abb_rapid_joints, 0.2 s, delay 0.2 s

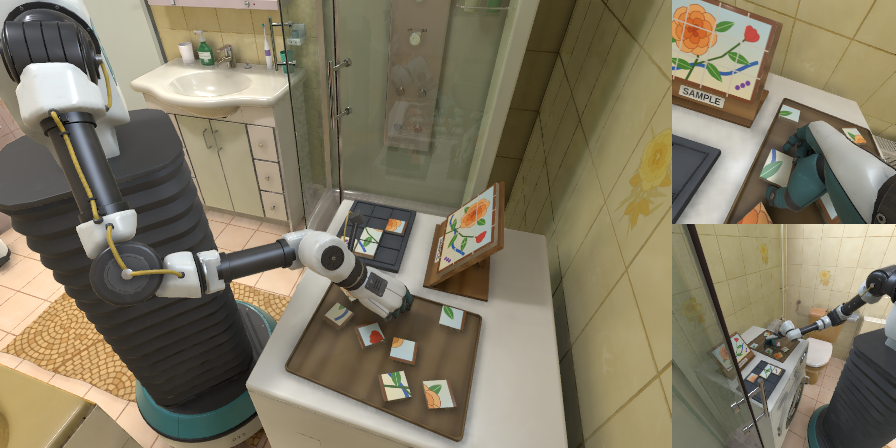R joints -9 39 89 11 -46 74, 422 -506 21, 28 20 -94, 58 -82 0, 39, tips 15 10 124, 15 83 126, 6 44 74, -10 40 66, -22 39 59. Torso joints 445. Base. Camera 108 -892 674, 34 67 -66, 88 -48 -4
MoveAbsJ [-9.4,38.6,89.1,11.4,-45.8,74.1], vmax, fine, tool0;
g_MoveTo 38.6;
Set_thumb [14.7,9.8,124.4];
Set_index [14.9,83.2,125.6];
Set_middle [6.4,43.6,74.3];
Set_ring [-10.1,39.9,66.1];
Set_little [-21.8,39.5,59.1];
Set_torso [445.4];
Set_base [0.0,0.0,0.0];

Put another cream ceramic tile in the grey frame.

MoveAbsJ [-9.1,38.1,88.3,11.2,-45.3,73.7], vmax, fine, tool0;
g_MoveTo 28.3;
Set_thumb [14.9,21.6,124.3];
Set_index [14.9,71.2,125.6];
Set_middle [6.4,43.8,73.8];
Set_ring [-10.2,39.8,66.0];
Set_little [-21.5,39.5,58.7];
Set_base [0.0,0.2,0.0];
